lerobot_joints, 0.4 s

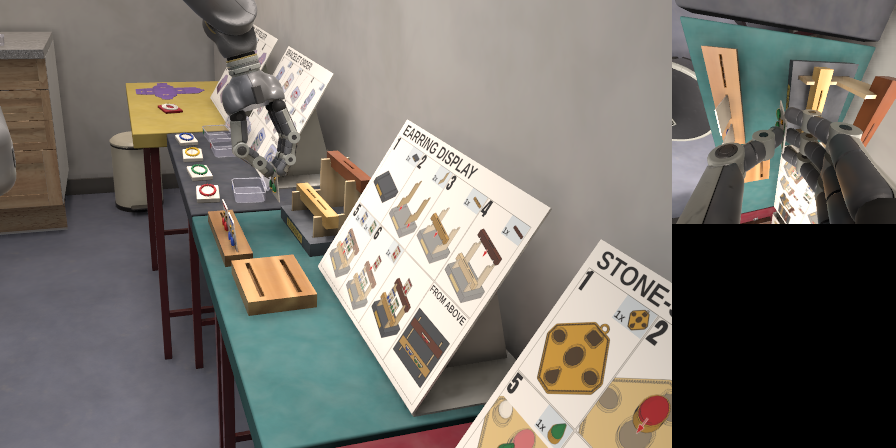R joints -56 49 -37 99 6 42 15, 616 208 944, 20 -23 -95, 96 -13 23, 0, tips 0 -11 176, 30 9 178, 0 10 178, -30 8 178. Torso joints 844. Base. Camera 127 -923 1338, 45 81 -38, 88 -47 4
{"j1.pos": -56.2, "j2.pos": 49.4, "j3.pos": -37.5, "j4.pos": 98.5, "j5.pos": 6.4, "j6.pos": 42.2, "j7.pos": 14.7, "grip.pos": 0, "thumb_x.pos": 0.0, "thumb_y.pos": -11.5, "thumb_z.pos": 175.7, "index_x.pos": 30.3, "index_y.pos": 9.3, "index_z.pos": 177.8, "middle_x.pos": 0.0, "middle_y.pos": 9.9, "middle_z.pos": 177.9, "ring_x.pos": -30.3, "ring_y.pos": 8.3, "ring_z.pos": 178.3, "t1.pos": 844.1, "forward.pos": 0.0, "left.pos": 0.0, "turn_left.pos": 0.0}

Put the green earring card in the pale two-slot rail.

{"j1.pos": -45.1, "j2.pos": 50.4, "j3.pos": -35.5, "j4.pos": 90.7, "j5.pos": 4.4, "j6.pos": 46.2, "j7.pos": 5.7, "grip.pos": 0, "thumb_x.pos": 0.0, "thumb_y.pos": -4.8, "thumb_z.pos": 173.1, "index_x.pos": 30.3, "index_y.pos": 5.4, "index_z.pos": 176.8, "middle_x.pos": 0.0, "middle_y.pos": 7.2, "middle_z.pos": 176.3, "ring_x.pos": -30.3, "ring_y.pos": 4.5, "ring_z.pos": 176.9, "t1.pos": 844.1, "forward.pos": 0.0, "left.pos": 0.0, "turn_left.pos": 0.0}
